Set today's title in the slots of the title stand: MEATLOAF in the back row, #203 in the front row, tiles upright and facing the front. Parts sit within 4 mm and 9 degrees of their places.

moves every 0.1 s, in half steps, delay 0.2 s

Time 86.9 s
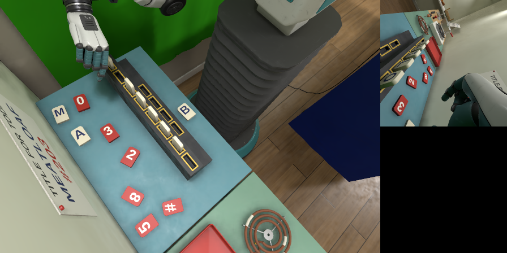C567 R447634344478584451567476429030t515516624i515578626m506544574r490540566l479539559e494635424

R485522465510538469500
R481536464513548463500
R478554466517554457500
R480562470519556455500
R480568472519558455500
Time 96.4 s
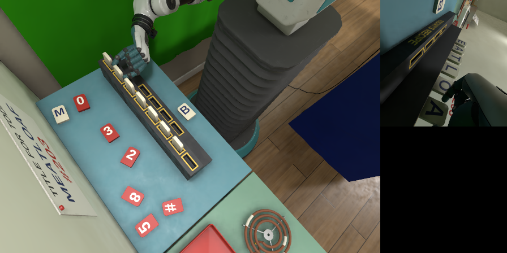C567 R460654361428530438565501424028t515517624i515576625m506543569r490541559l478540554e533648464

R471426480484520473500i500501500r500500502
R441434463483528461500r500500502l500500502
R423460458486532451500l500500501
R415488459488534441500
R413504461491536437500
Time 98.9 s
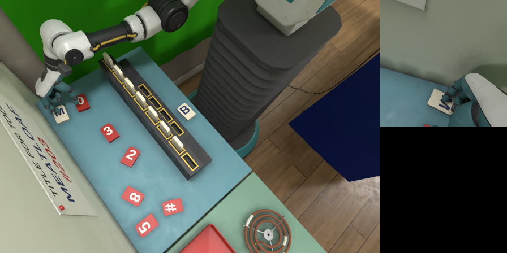C567 R416673335525595481415512449028t515517624i515577625m506543574r490540566l479539560e495624396

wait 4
R504508502498500500500
R506518504
R506520504
R504512500
R502506500
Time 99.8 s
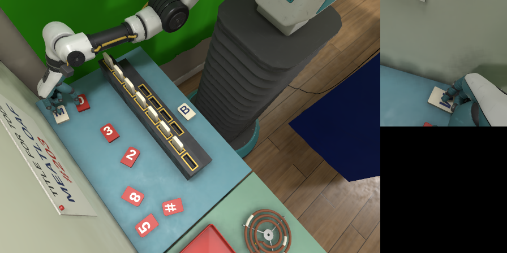C567 R416675336525595480415512449028t515517624i515577625m506543574r490540566l479539560e495625396

R504502500
R512502505
R519500509
R525502512
R525502512
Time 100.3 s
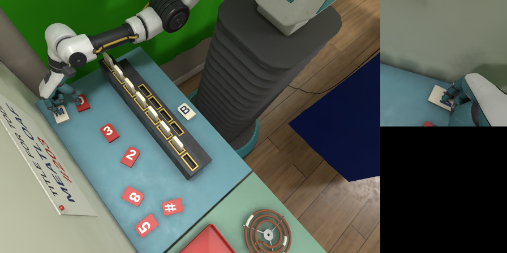C567 R417677336524595480415511449028t515517624i515578625m506543574r490540566l479539560e496626397

R519502509i501499500
R512500505
R500490498
R490478493i500499500
R476478494498500504500
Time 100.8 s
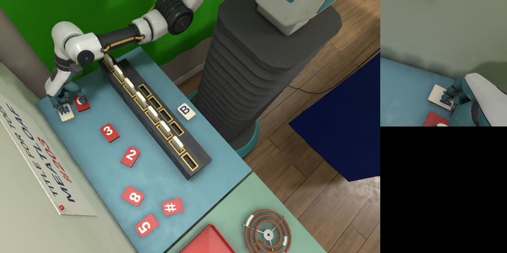C567 R420677338524595480415511449028t515517624i515578625m506543574r490540566l479539560e499630400

R466486497493502512500
R460494499491502515500
R460494499491500515500
R474496500
R492496499498500504500
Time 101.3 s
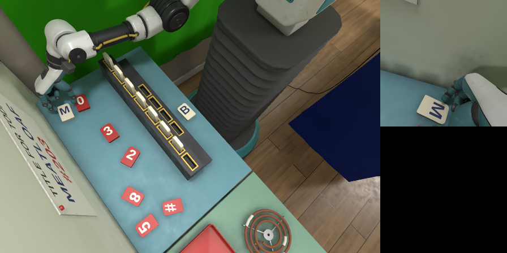C567 R414674337519595477414505449028t515517624i516577625m506543574r490540566l479539560e496627399

hold
hold
hold
hold
R506502500
R510508501502502502500
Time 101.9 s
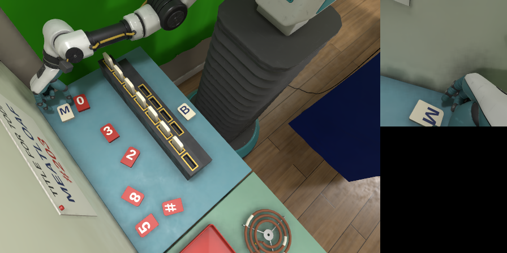C567 R410674337515595474414500449028t515517624i516577625m506543574r490540566l479539560e494625399

R510514501
R506514500
R502516502
R502514500
R502508500
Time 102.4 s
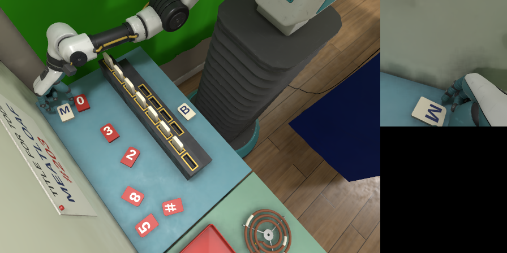C567 R411677337514596475414500450028t515517624i516577625m506543574r490540566l479539560e496627399

R502502500
hold
hold
hold
Rt500505500i499495500
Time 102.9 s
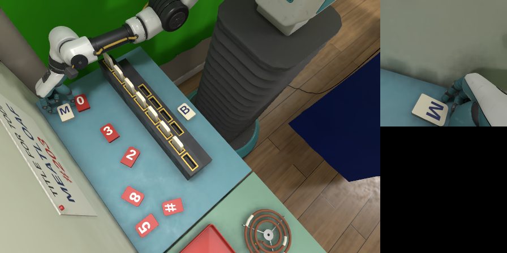C567 R411680337514596475414500450028t515517624i516577625m506543574r490540566l479539560e495626399

hold
Rt500505500i500495500
Rt501500500i500499500
Rt501504499i501495499
Rt501509498i501491498m500500497r500500497l500500498
Rt500512498i501488498l501500497
Ri501489498m500500497r500500497
